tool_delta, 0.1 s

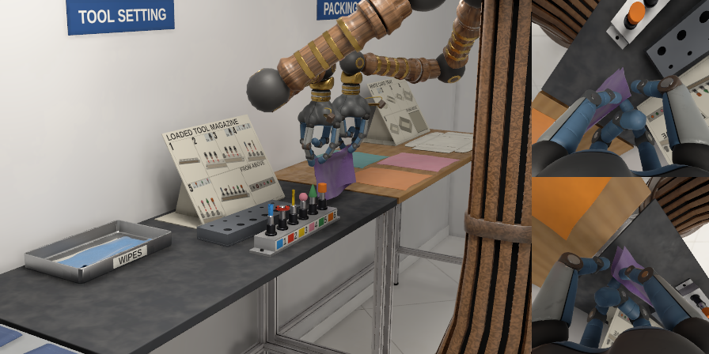R 270 489 2370, -2 100 2, -54 0 -84, 0, tips 0 -39 179, 9 0 178, 0 -26 113, -10 1 178. L 160 487 2199, -2 100 0, -54 -1 -84, 0, tips 0 40 179, 9 -1 177, 0 26 113, -10 0 178. Base. Camera 648, 0 24 97, 100 0 0

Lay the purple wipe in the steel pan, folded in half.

R493500479501501500500i493500496m500500500r508499495 L493500480501501500500i492501496m500500500r509500495
